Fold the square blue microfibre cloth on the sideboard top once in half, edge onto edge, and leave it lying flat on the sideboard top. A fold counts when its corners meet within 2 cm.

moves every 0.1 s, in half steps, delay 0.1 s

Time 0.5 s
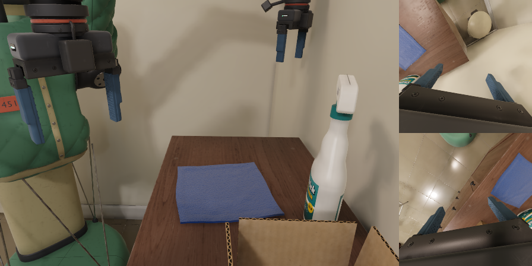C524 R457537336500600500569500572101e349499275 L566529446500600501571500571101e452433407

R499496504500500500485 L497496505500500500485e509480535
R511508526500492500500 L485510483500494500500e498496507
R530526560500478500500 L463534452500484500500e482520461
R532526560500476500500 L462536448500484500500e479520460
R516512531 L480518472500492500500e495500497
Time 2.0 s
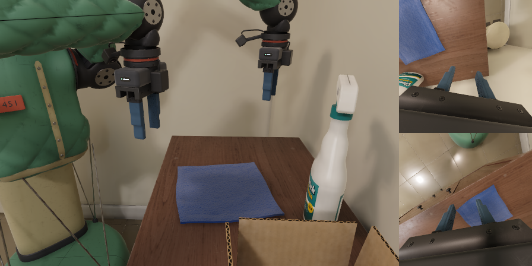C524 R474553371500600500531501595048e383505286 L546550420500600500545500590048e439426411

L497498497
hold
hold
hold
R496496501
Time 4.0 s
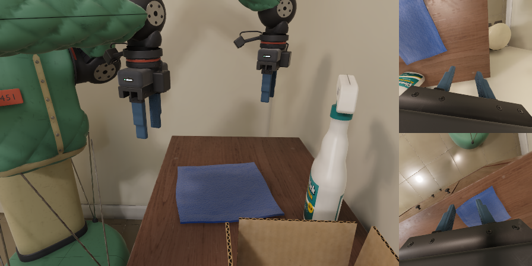C524 R474553371499600500531500595048e383502286 L545550419500600500545500590048e442422410

Re501498496 L499498502e528490487
R496498501e501496496 Le529488486
Re501494496 Le529488484
Re501494496 Le529488484
Re501492496 Le531484486
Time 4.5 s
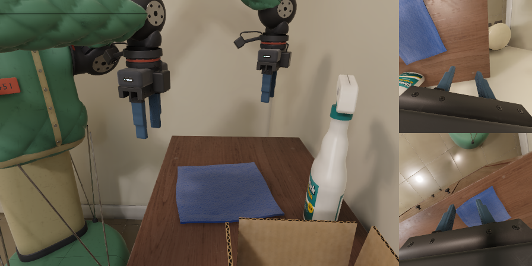C524 R474553371499600500531500595048e383499285 L545550420500600500544500590048e447416409

Re501492496 Le533484485
R498498500e501490496 Le535484485
Re501490496 Le536482487
Re501490496 Le536484487
Re501492496 Le535486485
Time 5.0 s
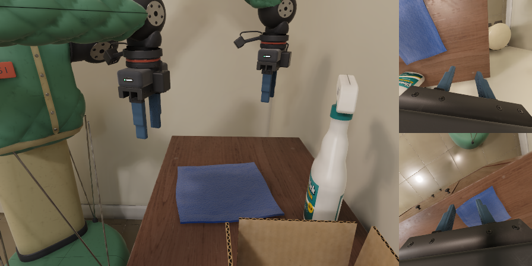C524 R474553371499600500531500595048e384494284 L545550420500600500544500590048e453408408

Re501492498 Le535486485
Re501490498 Le535486485
Re501490498 Le535488485
Re501490498 Le535488485
Re501490498 Le535490483
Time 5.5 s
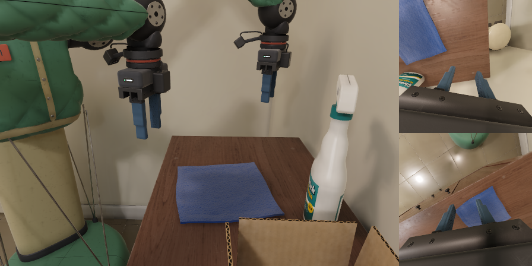C524 R474553371499600500531500595048e385489284 L545550420500600500545500590048e460401408

Re501490498 Le534492479
Re501490498 Le530496474
Re501490498 Le527500470
Re500490498 Le524502467
Re500490500 Le524504467
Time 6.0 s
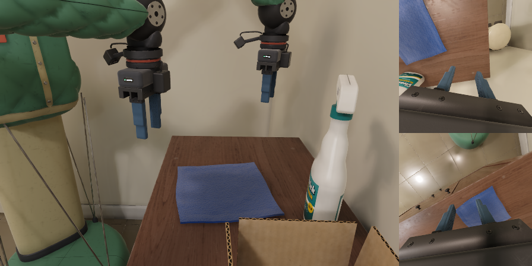C524 R474553371499600500531500595048e385484284 L545550420500600500545500590048e467397404

Re502490500 Le524504467
Re500490500 Le522506465
Re500490500 Le522508465
Re500490500 Le522508465
Re500488500 Le523506467
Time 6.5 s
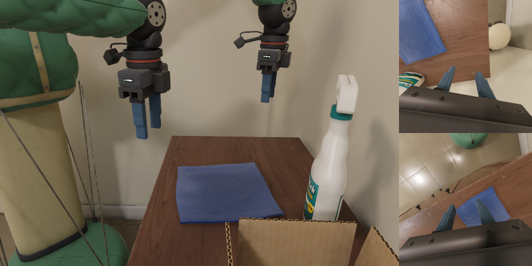C524 R474553371499600500531500595048e386480284 L545550420499600500545500590048e471394398

Re500488502 Le521508468
Re500490502 L496496501e519510468
Re500490502 Le517510469
Re500490502 Le517512469
Re500490502 Le517510471
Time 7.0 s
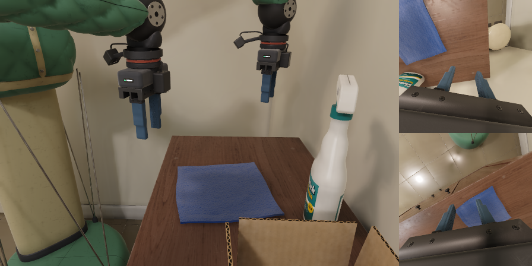C524 R474553371499600500531500595048e387475284 L545550420499600500545500590048e476392393

Re500490502 Le518510473
Re500488502 Le518510475
Re500490502 Le516510475
Re499492502 Le512512476
R496496501e499494502 Le510514477
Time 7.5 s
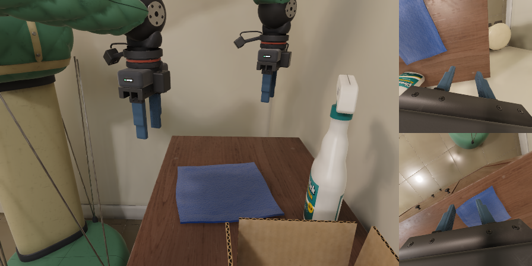C524 R474553371499600500531500595048e387470285 L545550420499600500545500590048e480390390

Re499496502 Le507516478
Re499496502 L496494501e505516478
Le503516481
Re499500502 L498494500e504516483
Le504518483
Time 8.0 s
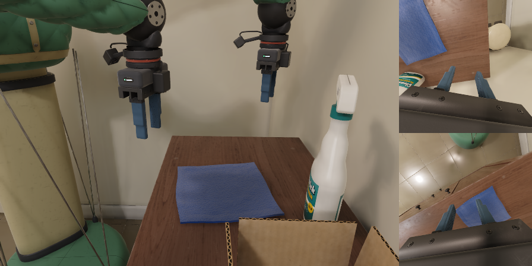C524 R474553371499600500531500595048e387468286 L545550420499600500545500590048e482390388

R498494500
hold
hold
hold
hold
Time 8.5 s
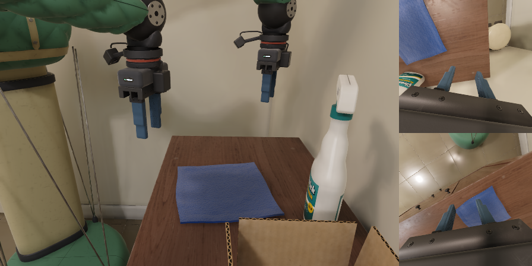C524 R474553371499600500531500595048e387468286 L545550420500600500545500590048e482390388

R506504517500494498497 L486506487500496498497e485532467
R518512537500486498490 L476518471500490498500e470548448
R527524555500480500500 L465532453502486500500e453566431
R533532566500476500489 L461542444500484500488e446576427
R536540567500474500500 L461550444500482500500e447584429
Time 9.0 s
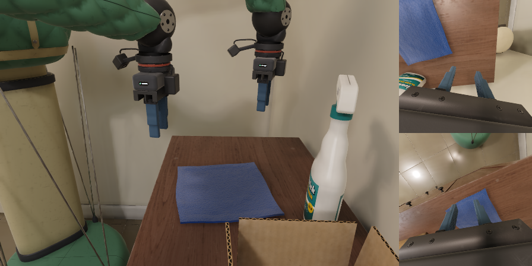C524 R480559382500600500518500598032e398471293 L539557410500600500536500593033e473399376

R532548562500474498496 L465558451500482500496e455588439
R526560553501474498500 L469566460500482498500e469592450
R520568544502476500500 L474572470500482498500e479592460
R513564528500478500500 L483566482500484500500e495584472
R506560517500482498500 L489560488500488500500e504574483
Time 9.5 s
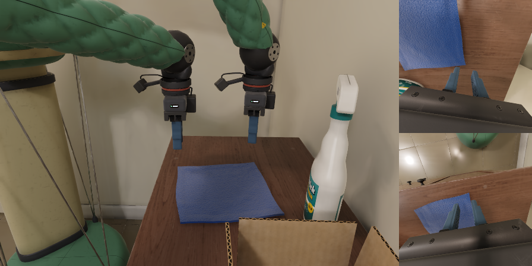C524 R487575395500600500495500600028e409481305 L532576400500600501520499598029e465419364

R502546508500490498500 L495544495500492498500e510556491
R499532502 L496530499e509544496
R498514500 L498512500e508530498
Le506520499
hold
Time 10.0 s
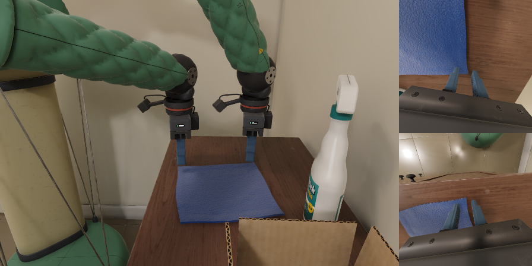C524 R488583396500600500490500600028e410485307 L532583399501600501516499599029e466426363

hold
L496498501
hold
R498500499 L496500501
R498504499 L498504500
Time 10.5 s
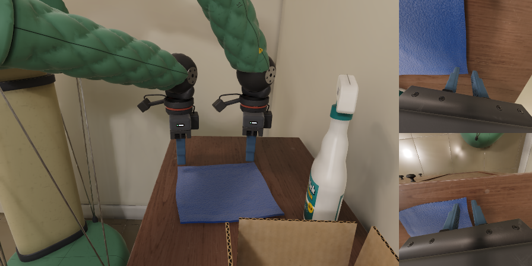C524 R488584396500600500490500600028e410485307 L532584400501600501516499599029e466426363

R498506500 L498506500
R500508500 L498506500498502500500
R500508500 L498506500
R500508500 L498508500
R500508500 L498508500500500500500
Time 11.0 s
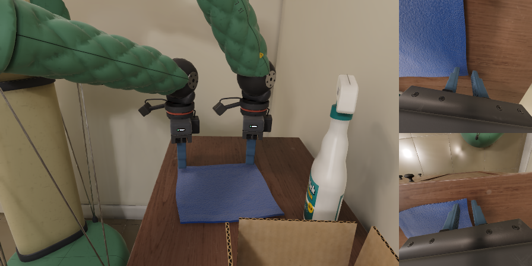C524 R488586395500600500490500600028e410487307 L532587399500600500517500598029e467428363

R500508498 L498506500
R498508499 L498506500
R496508501 L496508501
R496508501 L496508501
R498508500 L496508501
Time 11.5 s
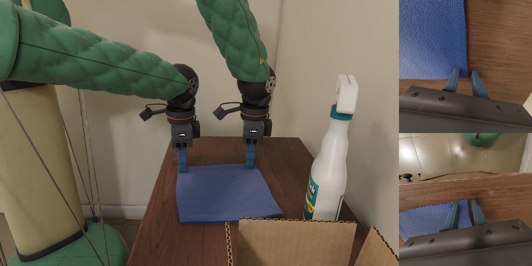C524 R488589395500600500490500600028e410488308 L533589399500600500517500599029e468430363

R498496500 L496496501
hold
hold
hold
hold
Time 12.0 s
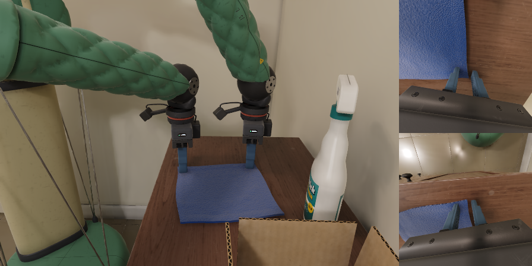C524 R489589395500600500490500600028e410488308 L533589399500600500517500598029e468430363

R496498501
L496498501
R496500501 L496500501
R498500500500500500492 L496500501500500500491
R498500499 L496500499
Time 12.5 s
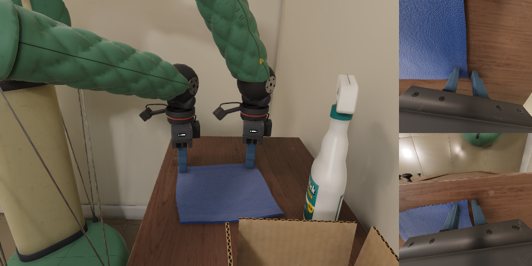C524 R488589395500600500490500600028e410488308 L532589399500600500517500599029e468430363

R499500496500500500483 L497500497500500500483
L497500497
R499502496500500500494 L497500497500500500494
R499502496500500500494 L497500497500500500494
R499502496 L497502497
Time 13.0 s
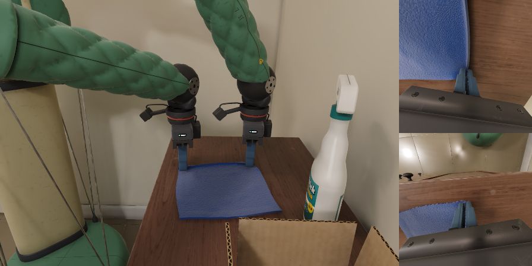C524 R489589394500600500490500600005e410488308 L532589398500600499517501598004e468431363

L497502497
R499502496 L497500497
R497502497500500500490
L498502499
hold
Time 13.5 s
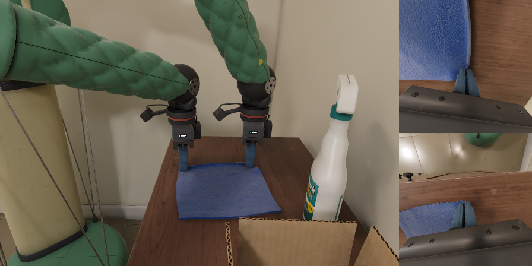C524 R489589394501600500490500600004e410488307 L532589398500600500517500598004e467431363

hold
R494488518500502502500 L497488519
R494478539 L494474541502498500500
R493476562 L493474562
R492478572 L491478570
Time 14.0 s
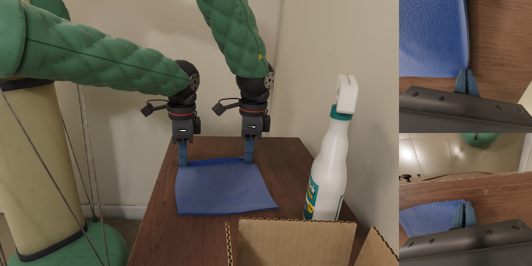C524 R488586401500600500491500600004e413488310 L532586405500600501516499599004e469428364

R491482579 L489482579
R491484579 L489484579
R491484577 L491484577
R490484573 L490484573
R491486562 L491486562
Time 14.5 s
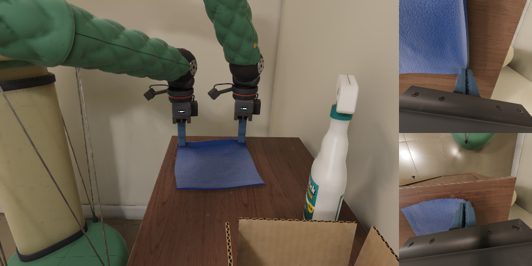C524 R486582422499600500491500600004e422489321 L530582426500600500516500599004e476428368

R494486547 L492486548
R494490526 L494490526
R496494509 L496494509
hold
hold
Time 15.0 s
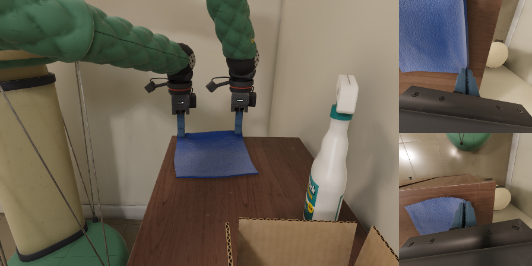C524 R486580428500600500491500600004e425489325 L529580432500600500516500599004e478428369

L496498501
hold
R498486486 L499488488500500502500
R500468461504498499500 L500470461503502505500
R501456434510498499500 L499460434509502510500
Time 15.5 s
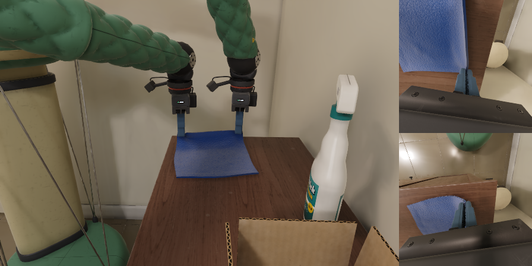C524 R486578425500600501490499600004e423487321 L529578429498600501517499599004e476425368

R499458416515500502500 L499460416514500515500
R501474409517500502500 L501474409515500517500
R503498408517500502500 L502496413515500519500
R504518420515500502500 L503518423515500517500
R506532428513500501500 L505530431512500513500e490564484
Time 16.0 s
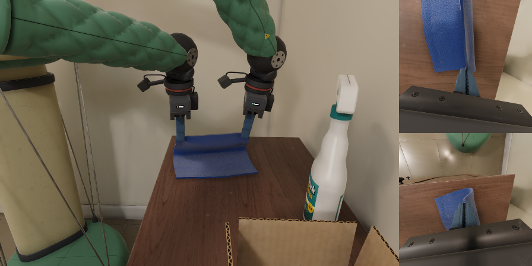C524 R487574401498599516490484598004e407486304 L530575406483597515518488598004e462428360

R504534443508500500500 L502532446506500509500e505544495
R502532458 L502528460e508536498
R500522475500500500526 L500518475498500500527
L498506490
R498498499
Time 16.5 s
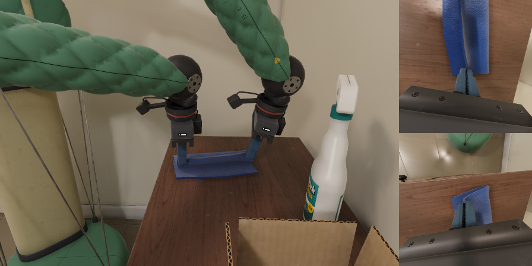C524 R489581391498598519490480598022e400490300 L531581396479596518519486597004e462434360

hold
R498498500 L498498500
hold
R498494492498500499500 L500494494498500499500
R497488480491500498500 L501488481492498500500
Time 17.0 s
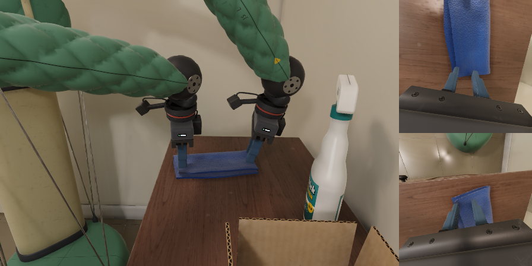C524 R489581390498598519490481598030e400490300 L532581395479596517519487597031e462434360

R496488476487500499477 L502488477487498499476
R494498483485500500500 L504496484485498498500
R495514489485500498500 L504510491487498497500
R498528490489500499500 L504528491489500499500
R498534492494500500500 L502534491492500500500e534534510
